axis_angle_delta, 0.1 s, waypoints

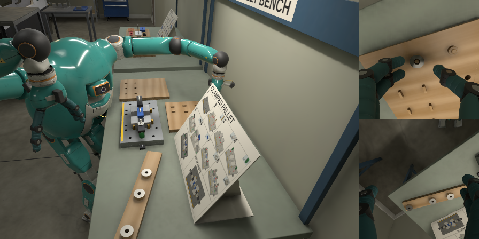R 362 -409 260, 0 0 -100, 0 100 0, 126, tips 0 -75 146, 12 74 147, -12 74 147. L 631 256 65, -1 1 -100, 20 -98 -1, 44, tips 0 31 146, 12 -30 147, -12 -30 147. Base. Camera 864 -758 663, -32 76 -56, 92 40 3

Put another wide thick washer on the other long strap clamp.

right position: 0.0 0.1 0.0; rotation: 0.31 0.93 0.22 0.2; index: 0.0 0.0 0.0; middle: 0.0 0.0 0.0
left position: -0.1 0.0 -0.4; rotation: -0.45 -0.60 -0.66 0.7; gripper: 3.6; thumb: 0.0 -0.5 0.0; index: 0.0 0.6 0.0; middle: 0.0 0.6 0.0
base: 0.0 0.0 0.0
